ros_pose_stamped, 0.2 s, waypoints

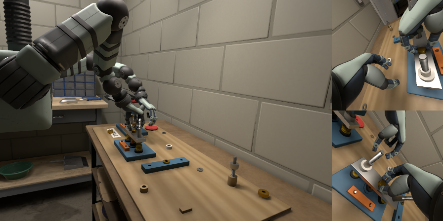R 429 -3 110, -1 -1 -100, 100 0 -1, 18, tips 13 23 105, 21 53 105, 5 54 105, -8 36 47. L 507 63 111, -20 -16 -97, -61 79 0, 41, tips 13 -12 105, 20 -66 105, 5 -67 105, -9 -34 56. Base. Camera 146 -787 353, 47 86 -19, 88 -47 6
right_pose: {position: {x: 0.4288, y: -0.0032, z: 0.1100}, orientation: {x: -0.707, y: -0.707, z: 0.006, w: 0.000}}
right_gripper: {position: 0.0176}
right_thumb: {thumb_x: 0.0129, thumb_y: 0.0232, thumb_z: 0.1049}
right_index: {index_x: 0.0205, index_y: 0.0531, index_z: 0.1054}
right_middle: {middle_x: 0.0055, middle_y: 0.0537, middle_z: 0.1052}
right_ring: {ring_x: -0.0082, ring_y: 0.0357, ring_z: 0.0471}
left_pose: {position: {x: 0.5073, y: 0.0627, z: 0.1108}, orientation: {x: 0.321, y: -0.939, z: 0.042, w: 0.118}}
left_gripper: {position: 0.0415}
left_thumb: {thumb_x: 0.0126, thumb_y: -0.0124, thumb_z: 0.1046}
left_index: {index_x: 0.0205, index_y: -0.0663, index_z: 0.1054}
left_middle: {middle_x: 0.0054, middle_y: -0.0666, middle_z: 0.1055}
left_ring: {ring_x: -0.0087, ring_y: -0.0337, ring_z: 0.0555}
base: {forward: 0.0000, left: 0.0000, turn_left: 0.000}

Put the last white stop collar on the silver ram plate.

right_pose: {position: {x: 0.4368, y: -0.0051, z: 0.1244}, orientation: {x: -0.695, y: -0.719, z: 0.007, w: 0.000}}
right_gripper: {position: 0.0317}
right_thumb: {thumb_x: 0.0129, thumb_y: 0.0162, thumb_z: 0.1049}
right_index: {index_x: 0.0205, index_y: 0.0621, index_z: 0.1054}
right_middle: {middle_x: 0.0055, middle_y: 0.0617, middle_z: 0.1052}
right_ring: {ring_x: -0.0082, ring_y: 0.0347, ring_z: 0.0510}
left_pose: {position: {x: 0.5073, y: 0.0626, z: 0.1109}, orientation: {x: 0.321, y: -0.939, z: 0.042, w: 0.118}}
left_gripper: {position: 0.0417}
left_thumb: {thumb_x: 0.0126, thumb_y: -0.0123, thumb_z: 0.1046}
left_index: {index_x: 0.0204, index_y: -0.0664, index_z: 0.1054}
left_middle: {middle_x: 0.0054, middle_y: -0.0664, middle_z: 0.1055}
left_ring: {ring_x: -0.0087, ring_y: -0.0338, ring_z: 0.0548}
base: {forward: 0.0001, left: 0.0001, turn_left: 0.000}
